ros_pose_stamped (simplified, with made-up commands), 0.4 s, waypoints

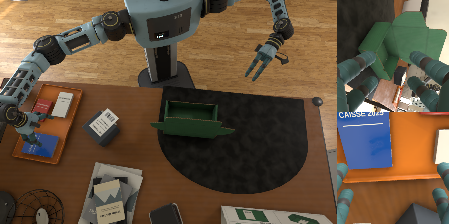R 366 -663 119, 0 0 -100, -86 51 0, 106, tips 19 -61 131, 19 61 131, -19 61 131, -19 -61 131. L 436 258 191, 53 -76 -38, 22 -31 93, 39, tips 19 28 131, 19 -28 131, -19 -28 131, -19 28 131. Base. Camera 762 -204 980, -33 9 -94, 31 95 -2
right_pose: {position: {x: 0.3662, y: -0.6629, z: 0.1189}, orientation: {x: 0.493, y: -0.870, z: -0.001, w: 0.000}}
right_gripper: {position: 0.1061}
right_thumb: {thumb_x: 0.0188, thumb_y: -0.0614, thumb_z: 0.1314}
right_index: {index_x: 0.0186, index_y: 0.0609, index_z: 0.1312}
right_middle: {middle_x: -0.0186, middle_y: 0.0613, middle_z: 0.1311}
right_ring: {ring_x: -0.0186, ring_y: -0.0615, ring_z: 0.1312}
left_pose: {position: {x: 0.4358, y: 0.2577, z: 0.1911}, orientation: {x: 0.791, y: 0.251, z: 0.168, w: 0.531}}
left_gripper: {position: 0.0394}
left_thumb: {thumb_x: 0.0188, thumb_y: 0.0276, thumb_z: 0.1314}
left_index: {index_x: 0.0186, index_y: -0.0279, index_z: 0.1309}
left_middle: {middle_x: -0.0186, middle_y: -0.0277, middle_z: 0.1308}
left_ring: {ring_x: -0.0186, ring_y: 0.0276, ring_z: 0.1311}
base: {forward: 0.0000, left: 0.0000, turn_left: 0.000}

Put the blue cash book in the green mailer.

right_pose: {position: {x: 0.3666, y: -0.6623, z: 0.1193}, orientation: {x: 0.493, y: -0.870, z: 0.000, w: 0.000}}
right_gripper: {position: 0.1065}
right_thumb: {thumb_x: 0.0187, thumb_y: -0.0608, thumb_z: 0.1313}
right_index: {index_x: 0.0186, index_y: 0.0614, index_z: 0.1309}
right_middle: {middle_x: -0.0186, middle_y: 0.0614, middle_z: 0.1307}
right_ring: {ring_x: -0.0186, ring_y: -0.0607, ring_z: 0.1308}
left_pose: {position: {x: 0.4358, y: 0.2588, z: 0.1908}, orientation: {x: 0.793, y: 0.250, z: 0.168, w: 0.529}}
left_thumb: {thumb_x: 0.0187, thumb_y: 0.0278, thumb_z: 0.1302}
left_index: {index_x: 0.0186, index_y: -0.0279, index_z: 0.1310}
left_middle: {middle_x: -0.0186, middle_y: -0.0279, middle_z: 0.1306}
left_ring: {ring_x: -0.0186, ring_y: 0.0269, ring_z: 0.1307}
base: {forward: 0.0009, left: -0.0321, turn_left: 0.046}
